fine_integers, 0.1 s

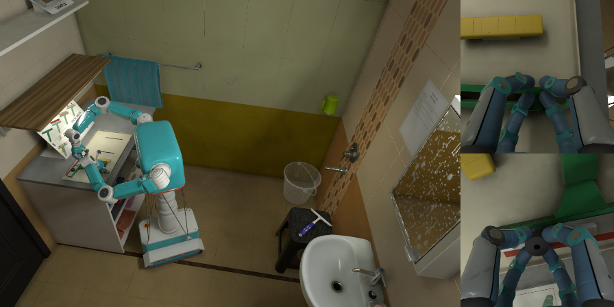R 513 -312 37, 0 0 -100, 100 1 0, 20, tips 0 -17 122, 16 0 122, 0 17 122, -17 0 122. L 377 -176 37, -27 -51 -82, -90 -16 40, 13, tips 0 13 123, 13 0 123, 0 -13 123, -13 0 124. Base. Camera 134 1413 1541, -30 -67 -68, -94 34 7
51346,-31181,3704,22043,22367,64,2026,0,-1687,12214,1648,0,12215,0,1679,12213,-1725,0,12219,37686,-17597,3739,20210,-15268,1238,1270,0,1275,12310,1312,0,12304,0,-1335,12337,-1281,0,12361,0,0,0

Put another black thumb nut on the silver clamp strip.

51371,-31189,3305,22057,22380,54,558,0,-691,11723,260,0,11526,0,233,11458,-237,0,11519,37719,-17603,3342,20245,-15267,1213,1599,0,1282,12310,1276,0,12281,0,-1580,12425,-2056,0,12699,-4,-1,4
